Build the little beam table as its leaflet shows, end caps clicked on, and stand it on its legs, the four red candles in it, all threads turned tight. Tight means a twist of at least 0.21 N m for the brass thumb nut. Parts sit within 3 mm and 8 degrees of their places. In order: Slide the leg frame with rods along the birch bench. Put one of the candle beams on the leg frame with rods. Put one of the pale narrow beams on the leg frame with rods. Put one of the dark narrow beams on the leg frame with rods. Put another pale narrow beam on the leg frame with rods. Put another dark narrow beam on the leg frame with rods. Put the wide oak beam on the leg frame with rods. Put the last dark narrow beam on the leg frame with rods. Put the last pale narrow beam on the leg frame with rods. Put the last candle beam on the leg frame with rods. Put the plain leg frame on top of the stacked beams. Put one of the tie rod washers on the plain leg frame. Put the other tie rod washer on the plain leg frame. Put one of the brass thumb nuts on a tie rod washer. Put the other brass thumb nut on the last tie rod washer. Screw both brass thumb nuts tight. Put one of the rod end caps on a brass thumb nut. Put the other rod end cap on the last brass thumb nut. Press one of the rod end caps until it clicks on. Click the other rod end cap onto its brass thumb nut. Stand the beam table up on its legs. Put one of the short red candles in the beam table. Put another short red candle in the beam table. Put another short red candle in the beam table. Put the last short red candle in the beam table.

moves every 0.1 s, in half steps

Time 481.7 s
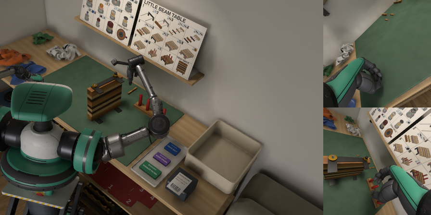C542 R499770597500600500495500600026t515526625i524568626m507568625r490541566l479539560e535755503 L357850649500600500435500424007t515467624i524445625m506445625r490460562l479460555e314777556

L500496500r500500497l500500498
L500488500
L500476500r500499497l500500498
L501466498
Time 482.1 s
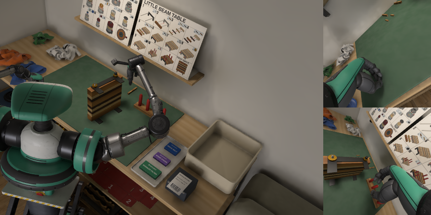C542 R499770597500600500495500600026t515526625i524568626m507568625r490541566l479539560e535755503 L357848649500600500435500424007t515466624i524445625m506445625r490460559l479460553e313777556

L501466498r500499498l500499498
L500470500
L498482499
L500490500r499499499l500499499
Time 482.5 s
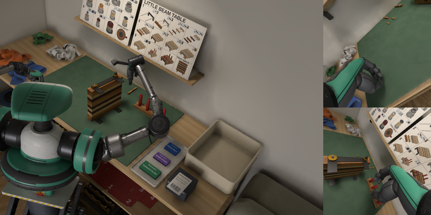C542 R499770597500600500495500600026t515526625i524568626m507568625r490541566l479539560e535755503 L357842649500600500435500424007t515466624i524445625m506445625r491459557l479459551e312775555

hold
hold
hold
L510492492
L523482481
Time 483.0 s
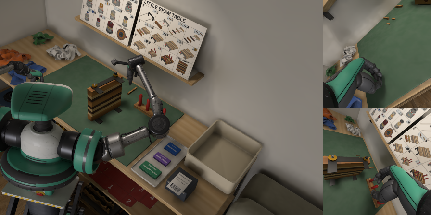C542 R499770597500600500495500600026t515526625i524568626m507568625r490541566l479539560e535755503 L358841648500600500435500424007t515466624i524445625m506445625r490458556l478459551e312774554

L548464466
L570450456e491466488
L591440449e500460496
L601438451e510462503
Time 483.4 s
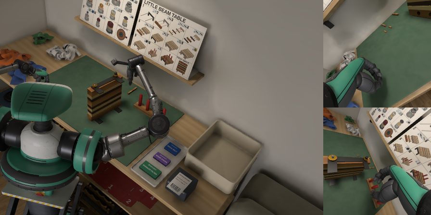C542 R499770597500600500495500600026t515526625i524568626m507568625r490541566l479539560e535755503 L370833640500600501435500424007t515466624i524445625m506445625r490458556l478459551e310769552

L606436454e517462507
L607438456e527462514
L609434457e532460517
L607438456e542456520
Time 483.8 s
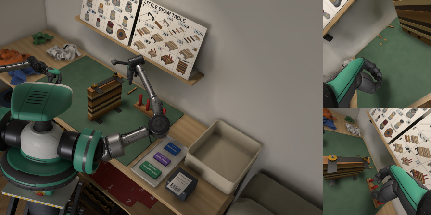C542 R499770597500600500495500600026t515526625i524568626m507568625r490541566l479539560e535755503 L392820631500600500435500424007t515466624i524445625m506445625r490458556l478459551e315761555

L607436456
L607436456
L607432456
L603432456e561452515
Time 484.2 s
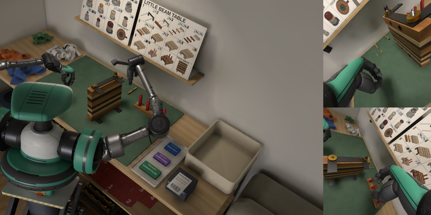C542 R499770597500600500495500600026t515526625i524568626m507568625r490541566l479539560e535755503 L413807623500600500435500424007t515466624i524445625m506445625r490458556l478459551e325753559

L602430453e566454514
L600430452e569452508
L598430451e569458506
L591430452e567458500
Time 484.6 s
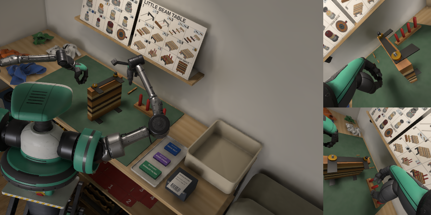C542 R499770597500600500495500600026t515526625i524568626m507568625r490541566l479539560e535755503 L433794614500600500434500424007t515466624i524445625m506445625r490458556l478459551e339743561

L578436455e559466498
L562448462e550472495
L541462473e534480494
L525478482e521488496
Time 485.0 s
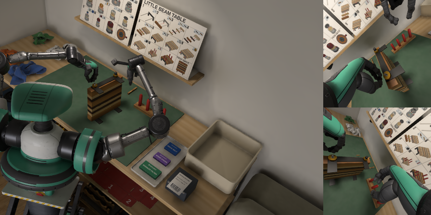C542 R499770597500600500495500600026t515526625i524568626m507568625r490541566l479539560e535756503 L446783606500600500435500424007t515466624i524445625m506445625r490458556l478459551e349737560

L511486493
hold
hold
hold
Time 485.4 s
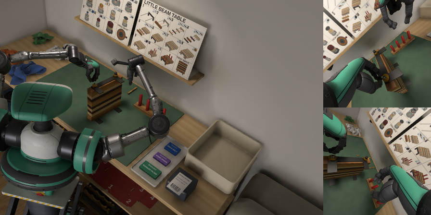C542 R499770597500600500495500600026t515526625i524568626m507568625r490541566l479539560e535755503 L448781605500600500434500424007t515466624i524445625m506445625r490458556l478459551e350736560

L503500499
L506500497
L509500496
L511502497
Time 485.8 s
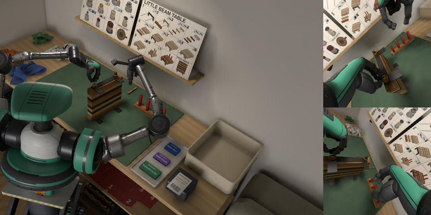C542 R499770597500600500495500600026t515526625i524568626m507568625r490541566l479539560e535755503 L449781605500600500434500424007t515466624i524445625m506445625r490458556l478459551e351736560

L511502497
L511504497
L506504497
L503506499
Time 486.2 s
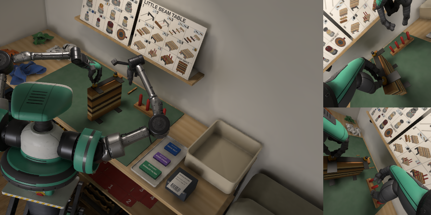C542 R499770597500600500495500600026t515526625i524568626m507568625r490541566l479539560e535755503 L451782604500600500434500424007t515466624i524445625m506445625r490458556l478459551e353737560

L500508500
L500510500
L500510500
L500508500
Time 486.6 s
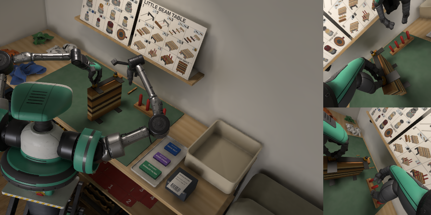C542 R499770597500600500495500600026t515526625i524568626m507568625r490541566l479539560e535755503 L451784604500600500434500424006t515466624i524445625m506445625r490458556l478459551e353737561

hold
hold
L500502500
hold
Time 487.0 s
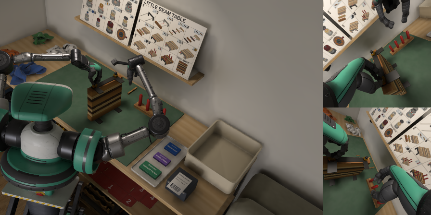C542 R499770597500600500495500600026t515526625i524568626m507568625r490541566l479539560e535755503 L451785604500600500434500424006t515466624i524445625m506445625r490458556l478459551e353737561

hold
L500502500
L500504500
L500506500
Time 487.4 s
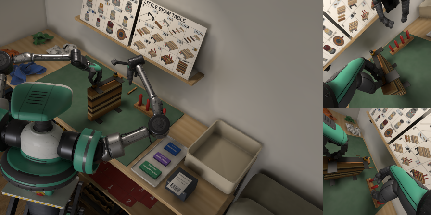C542 R499770597500600500495500600026t515526625i524568626m507568625r490541566l479539560e535755503 L451785604500600500434500424006t515466624i524445625m506445625r490458556l478459551e353738561

L500506500
Lt499489497r500499499
hold
hold
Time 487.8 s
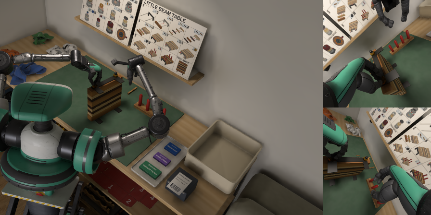C542 R499770597500600500495500600026t515526625i524568626m507568625r490541566l479539560e535755503 L451786604500600500434500424006t514466624i524445625m506445625r490457556l478459551e353738561

Lt500494498i499502499m500503499
Lt501500500i500499500m500501500r500501500
Lt501501500m500499500
Lt500501500i500498500m500498500
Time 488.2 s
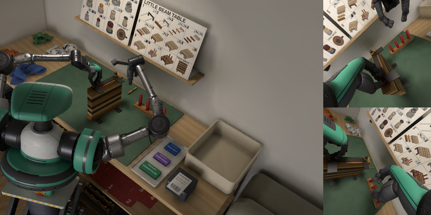C542 R499770597500600500495500600026t515526625i524568626m507568625r490541566l479539560e535755503 L451786604500600500434500424009t515468624i524444625m506445625r490458556l478459551e353738561

Lt500502500i500498500m500497500
Lt500502500i500497500m500497500
Lt500508500i500490500m500489500r500501502l501502502
Lt500506500r500501506l500502505
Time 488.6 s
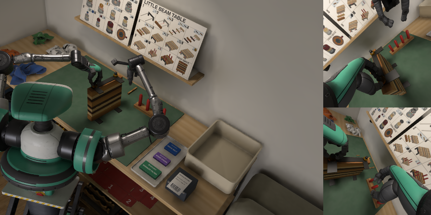C542 R499770597500600500495500600026t515526625i524568626m507568625r490541566l479539560e535755503 L451786604500600500434500424021t515473624i524437625m506438625r490459557l479460552e353738561

Lt500503500r500501505l500501504
Ll500501506
Lr500500502
Lr500500502l501500504
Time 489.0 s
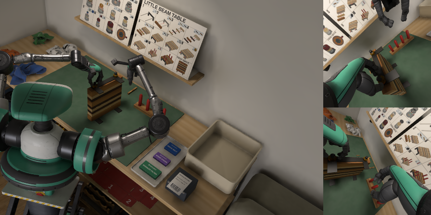C542 R499770597500600500495500600026t515526625i524568626m507568625r490541566l479539560e535755503 L451786604500600500434500424027t515474624i524433625m506433625r490459562l478461558e353738561

Lr500500502l501500502
Lr500500502
Lr500500502
Lr500500502
Rt515506500i501512501m500505502r500499501
Rt539523492i502539496m500524504r500498514l500499504 Lr500500501
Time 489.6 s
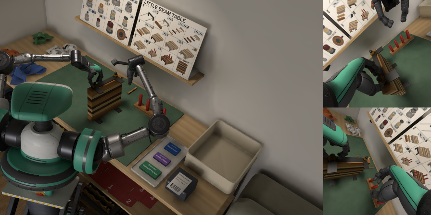C542 R499770597500600500495500600028t522529625i525574627m507570626r490540567l479539560e535755503 L451786604500600500434500424027t515474624i524433625m506433625r490459565l479461559e353738561

Rt550543477i502557486m499558497r496523547l497508529
Rt537557462i501557475m498571482r492575549l487543544
Rt505559455i500537477m498560473r492605515l479574527
Rt487540469i500519484l482574499
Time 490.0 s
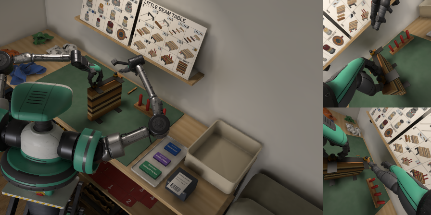C542 R499770597500600500495500600034t568593581i526637603m505647609r482625615l462592604e535755503 L451786604500600500434500424027t515474624i524433625m506433625r490460566l479461559e353738561

Rt487519485i500509492m499512489l494543485
Rt492505497i501505495m499503496r501508491l500517487
R499500502t498501500r501501498l501507494 L500498500
R494500510504500500500 L500486500
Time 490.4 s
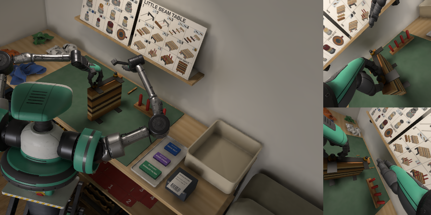C542 R499770597500600500495500600030t556603575i527643597m504653602r483641602l460622586e535755503 L451786604500600500434500424027t515474624i524433625m506433625r490460566l479461559e353738561

R486504524512500500500r500499500 L500472500
R472512544527504502500r499504495l500501499 L497462501e501486491
R456522562541508501500t500501499l500501498 L490460501
R445538574550508502500 L470464508
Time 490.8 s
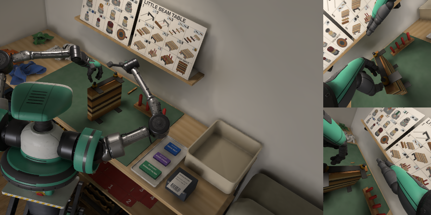C542 R493773608500598520498480598030t556604574i527644597m504653602r483641602l460623585e535757505 L450779604500600500434500424027t515474624i524433625m506433625r490460566l479461559e353736560

R440552578553506501500 L447468515
R440564581546506501500t499500500l500501499 L417470526
R443572580534504501500t500499500 L398468530e428508485
R449576579t500500501e471518562 L387472531e419512480
